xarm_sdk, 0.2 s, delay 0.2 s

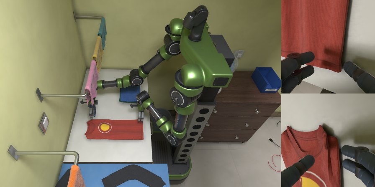R 652 -13 827, 0 48 -88, 0 -88 -48, 40, tips 0 -29 145, 12 28 146, -12 29 146. L 281 -1 823, 3 37 -93, 0 -93 -37, 43, tips 0 32 146, 12 -29 147, -12 -28 147. Base. Camera 355 887 2075, -5 -68 -73, -100 2 5
right.set_servo_cartesian([651.8, -12.8, 826.7, -151.2, 0.1, 0.0])
right.set_gripper_position(272)
right.move_thumb(0.0, -29.2, 145.3)
right.move_index(11.5, 28.0, 146.4)
right.move_middle(-11.5, 28.6, 146.4)
left.set_servo_cartesian([281.0, -0.8, 822.7, -158.5, -1.9, -0.7])
left.set_gripper_position(292)
left.move_thumb(0.0, 32.1, 146.1)
left.move_index(11.5, -28.6, 146.5)
left.move_middle(-11.5, -28.1, 146.7)
base.move(0.0, 0.0, 0.0)

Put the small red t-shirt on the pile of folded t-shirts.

right.set_servo_cartesian([643.7, -23.4, 851.4, -154.1, 0.0, 0.0])
right.set_gripper_position(270)
right.move_thumb(0.0, -29.0, 145.3)
right.move_index(11.5, 27.8, 146.4)
right.move_middle(-11.5, 28.3, 146.3)
left.set_servo_cartesian([285.2, -5.0, 850.1, -163.1, -0.8, 0.0])
left.set_gripper_position(274)
left.move_thumb(0.0, 30.0, 145.6)
left.move_index(11.5, -28.5, 146.4)
left.move_middle(-11.5, -27.9, 146.7)
